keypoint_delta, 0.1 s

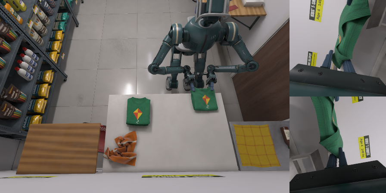R 383 1169 558, 18 1 -98, 1 -100 -1, 7. L 527 1162 556, -16 0 -99, 0 100 0, 30. Base. Camera 1182, -2 92 40, 100 2 0

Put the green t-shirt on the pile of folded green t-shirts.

R500500500500495500500504500 L500500500500495500500504500 B500500500
